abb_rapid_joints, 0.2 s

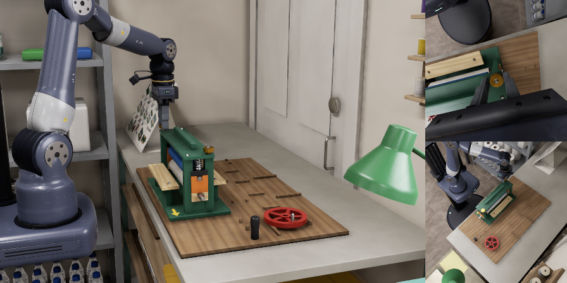R joints -34 22 85 1 73 -147, 407 240 1080, -1 0 -100, -2 100 0, 33. Torso joints 531. Base. Camera 111 -1284 1415, 28 93 -25, 96 -29 -1
MoveAbsJ [-34.2,22.5,85.2,0.6,72.6,-147.3], vmax, fine, tool0;
g_MoveTo 32.7;
Set_torso [531.5];
Set_base [0.0,0.0,0.0];

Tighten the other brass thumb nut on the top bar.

MoveAbsJ [-34.2,22.4,85.2,0.6,72.7,-147.3], vmax, fine, tool0;
g_MoveTo 20.7;
Set_base [0.0,-0.1,0.0];
